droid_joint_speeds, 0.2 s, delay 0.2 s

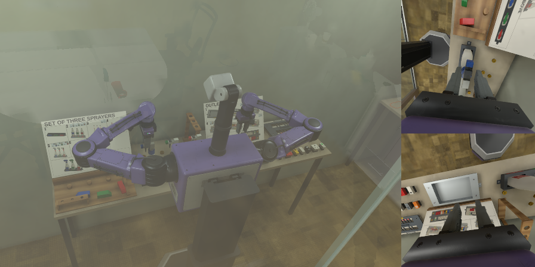R joints 132 82 51 124 -49 -109 73, 405 -336 274, 1 0 -100, -4 100 0, 34. L joints 82 61 105 125 -46 -123 18, 409 203 280, 1 0 -100, 100 3 1, 32. Torso joints 824. Base. Camera -717 455 1361, 68 -33 -65, -34 -93 12

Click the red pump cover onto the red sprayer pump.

[0.01, 0.00, 0.00, 0.01, 0.00, -0.01, 0.01, 0.64, 0.08, 0.29, 0.17, 0.08, 0.33, -0.21, -0.89, 0.66, -0.001, 0.000, 0.000, 0.00]
